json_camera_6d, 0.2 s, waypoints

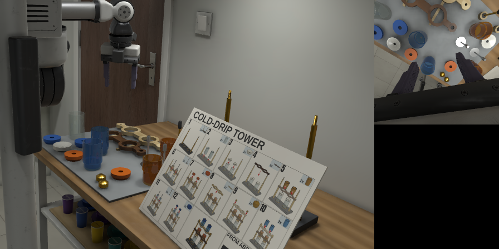R -208 -128 1293, -7 91 40, 100 9 -2, 71. Base. Camera 548, 8 -95 -30
{"arm": {"position": [-0.208, -0.128, 1.293], "rotation": [0.050, -0.396, 0.917, 0.996, 0.088, -0.016], "gripper": 0.071}, "base": [0.000, 0.000, 0.000]}

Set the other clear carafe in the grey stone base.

{"arm": {"position": [-0.251, -0.138, 1.330], "rotation": [0.044, -0.431, 0.901, 0.996, 0.083, -0.009], "gripper": 0.071}, "base": [0.000, 0.000, 0.000]}
